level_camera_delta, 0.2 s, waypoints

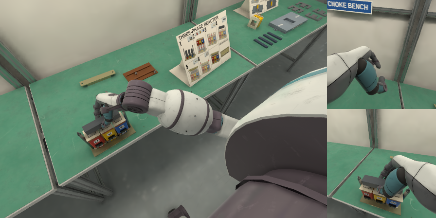R -251 567 321, -41 87 -28, -57 -1 82, 24, tips 21 36 153, 29 80 155, 5 82 154. L -790 357 212, 12 67 73, 84 32 -43, 18, tips 24 -31 134, 25 -86 135, 8 -54 93. Base. Camera 1501, 0 83 55, 100 0 0

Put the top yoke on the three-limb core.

R501509499499501500485t506527491i500479493m501493497 L501500499500500500501t500501500i500500500m500500500 B500500500
